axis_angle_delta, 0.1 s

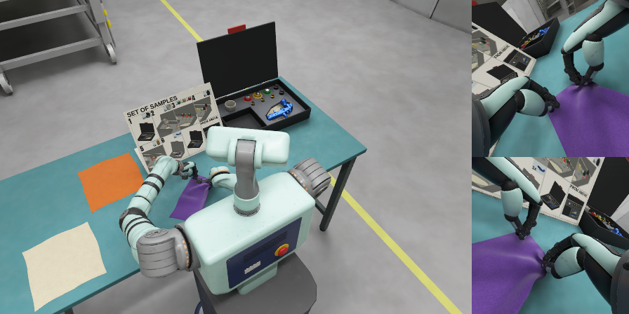R 446 -101 16, 16 21 -96, 83 -56 2, 0, tips 15 37 102, 18 49 105, 4 48 104. L 502 -48 22, -20 -16 -97, -55 84 -2, 0, tips 12 -46 101, 19 -40 104, 3 -42 104. Base. Camera -369 263 1180, 57 -34 -75, -52 -85 0

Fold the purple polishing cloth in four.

right position: 0.0 0.0 0.0; thumb: 0.0 1.0 -0.5; index: -0.1 -1.0 -0.4; middle: 0.0 -0.3 -0.1
left position: 0.1 -0.3 0.3; rotation: 0.28 -0.50 -0.82 2.2; gripper: 1.0; thumb: 0.1 1.7 0.4; index: 0.0 -1.1 0.2; middle: 0.0 -0.7 0.1
base: 0.0 0.0 0.0
